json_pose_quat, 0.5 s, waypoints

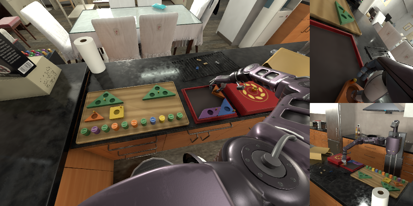R 428 -534 35, 1 -1 -100, 84 55 0, 31, tips 12 18 105, 20 61 106, 5 62 106, -9 34 49, -19 34 45. Base. Head -19 56. Camera 118 -27 543, 54 -18 -83, -32 -95 0
{"arm": {"position": [0.428, -0.534, 0.035], "rotation": [0.009, 0.476, 0.880, -0.002], "gripper": 0.031, "thumb": [0.012, 0.018, 0.105], "index": [0.020, 0.061, 0.106], "middle": [0.005, 0.062, 0.106], "ring": [-0.009, 0.034, 0.049], "little": [-0.019, 0.034, 0.045]}, "base": [0.000, 0.000, 0.000], "head": [-0.325, 0.970]}

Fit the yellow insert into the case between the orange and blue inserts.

{"arm": {"position": [0.459, -0.491, 0.067], "rotation": [0.008, 0.500, 0.866, -0.002], "gripper": 0.040, "thumb": [0.013, 0.013, 0.104], "index": [0.020, 0.066, 0.105], "middle": [0.005, 0.066, 0.105], "ring": [-0.009, 0.035, 0.054], "little": [-0.018, 0.033, 0.050]}}
